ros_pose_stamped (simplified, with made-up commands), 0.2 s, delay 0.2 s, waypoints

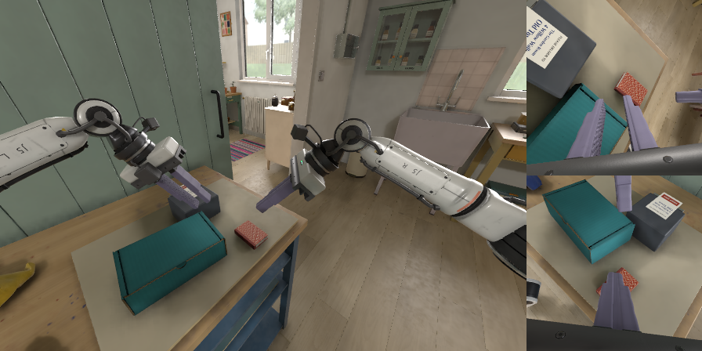R 531 -24 142, 10 67 -73, 99 -15 0, 0. L 556 137 150, 16 -51 -85, -4 -86 51, 28. Base. Camera 160 -5 451, 86 -5 -51, -6 -100 0
right_pose: {position: {x: 0.5314, y: -0.0241, z: 0.1422}, orientation: {x: -0.705, y: -0.607, z: -0.278, w: 0.239}}
right_gripper: {position: 0.0000}
left_pose: {position: {x: 0.5556, y: 0.1372, z: 0.1500}, orientation: {x: 0.961, y: 0.000, z: 0.086, w: 0.264}}
left_gripper: {position: 0.0284}
base: {forward: 0.0000, left: 0.0000, turn_left: 0.000}

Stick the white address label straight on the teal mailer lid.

right_pose: {position: {x: 0.5316, y: -0.0244, z: 0.1416}, orientation: {x: -0.707, y: -0.605, z: -0.277, w: 0.240}}
left_pose: {position: {x: 0.5877, y: 0.1929, z: 0.1381}, orientation: {x: 0.921, y: 0.045, z: 0.128, w: 0.365}}
base: {forward: 0.0000, left: 0.0001, turn_left: 0.000}
